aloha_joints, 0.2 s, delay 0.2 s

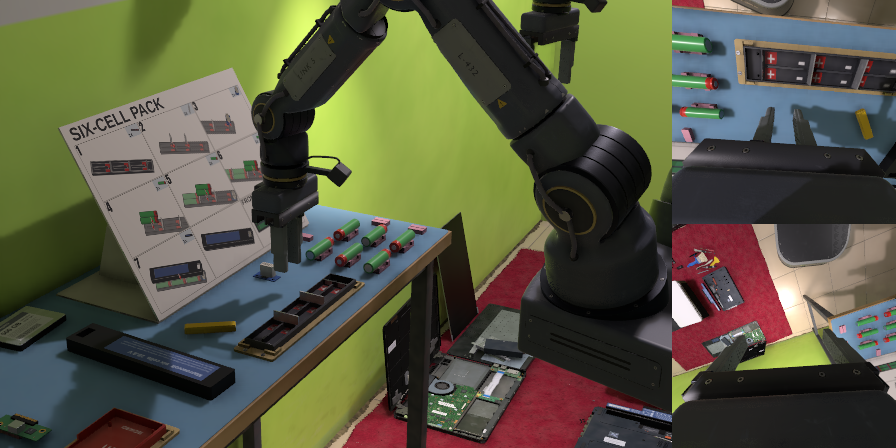R joints -7 9 5 105 -21 72 20, 393 -210 245, 0 0 -100, 0 100 0, 110. L joints 4 37 -12 95 -17 45 13, 484 312 54, -1 0 -100, -26 97 0, 26. Torso joints 498. Base. Camera -487 1208 637, 65 -67 -37, -72 -70 0
[0.066, 0.645, -0.216, 1.661, -0.297, 0.793, 0.234, 0.24, -0.125, 0.154, 0.084, 1.827, -0.374, 1.258, 0.342, 1.00, 0.498, 0.000, 0.000, 0.000]

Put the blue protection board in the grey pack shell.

[0.046, 0.767, -0.194, 1.454, -0.275, 0.880, 0.243, 0.24, -0.125, 0.152, 0.084, 1.828, -0.373, 1.259, 0.342, 1.00, 0.498, 0.000, 0.000, 0.000]
